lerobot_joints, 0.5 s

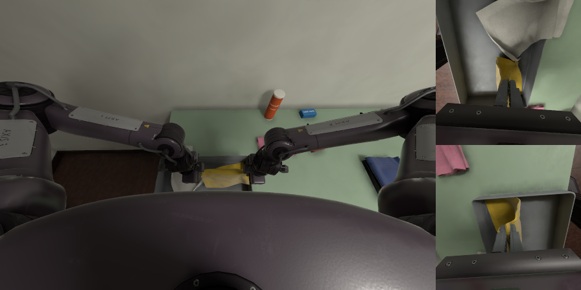R joints 86 44 -124 128 -55 -32 76, 310 -137 225, 14 7 -99, -99 -1 -14, 5. L joints 83 37 -116 129 -60 -30 85, 308 85 249, 14 -13 -98, 99 1 14, 3. Torso joints 940. Base. Head 0 62. Camera 120 0 851, 47 0 -88, 0 -100 0
{"right_j1.pos": 85.6, "right_j2.pos": 43.5, "right_j3.pos": -123.6, "right_j4.pos": 128.5, "right_j5.pos": -55.1, "right_j6.pos": -31.7, "right_j7.pos": 75.9, "right_grip.pos": 5, "left_j1.pos": 83.4, "left_j2.pos": 37.4, "left_j3.pos": -115.6, "left_j4.pos": 129.0, "left_j5.pos": -60.3, "left_j6.pos": -30.0, "left_j7.pos": 84.6, "left_grip.pos": 3, "t1.pos": 939.8, "forward.pos": 0.0, "left.pos": 0.0, "turn_left.pos": 0.0, "pan.pos": 0.0, "tilt.pos": 62.0}

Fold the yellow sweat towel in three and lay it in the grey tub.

{"right_j1.pos": 86.8, "right_j2.pos": 40.2, "right_j3.pos": -121.1, "right_j4.pos": 124.3, "right_j5.pos": -59.8, "right_j6.pos": -24.8, "right_j7.pos": 78.4, "right_grip.pos": 1, "left_j1.pos": 82.0, "left_j2.pos": 35.3, "left_j3.pos": -115.5, "left_j4.pos": 125.4, "left_j5.pos": -61.0, "left_j6.pos": -27.3, "left_j7.pos": 84.5, "left_grip.pos": 0, "t1.pos": 939.7, "forward.pos": 0.0, "left.pos": 0.1, "turn_left.pos": 0.0, "pan.pos": 0.0, "tilt.pos": 62.0}
